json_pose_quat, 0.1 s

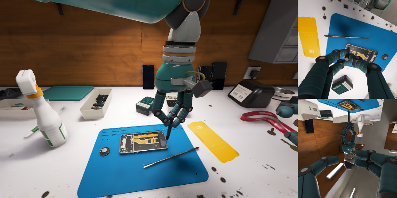R 338 -223 932, 50 87 0, -87 50 -1, 33, tips 0 -26 130, 12 25 131, -12 24 131. L 423 -59 862, 0 0 -100, -33 94 0, 0, tips 0 9 145, 12 -7 147, -12 4 143. Base. Head -1 29. Camera 199 -1 1047, 88 -1 -48, -1 -100 0
{"right": {"position": [0.338, -0.223, 0.932], "rotation": [0.613, -0.356, 0.612, 0.352], "gripper": 0.033, "thumb": [0.000, -0.026, 0.130], "index": [0.012, 0.025, 0.131], "middle": [-0.012, 0.024, 0.131]}, "left": {"position": [0.423, -0.059, 0.862], "rotation": [0.001, -0.167, 0.986, 0.002], "gripper": 0.000, "thumb": [0.000, 0.009, 0.145], "index": [0.012, -0.007, 0.147], "middle": [-0.012, 0.004, 0.143]}, "base": [0.000, 0.000, 0.000], "head": [-0.010, 0.498]}

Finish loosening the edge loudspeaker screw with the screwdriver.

{"right": {"position": [0.338, -0.222, 0.932], "gripper": 0.034, "middle": [-0.012, 0.025, 0.131]}, "left": {"position": [0.423, -0.060, 0.862], "thumb": [0.000, -0.003, 0.139], "index": [0.012, 0.011, 0.138], "middle": [-0.012, 0.006, 0.142]}, "head": [-0.010, 0.495]}
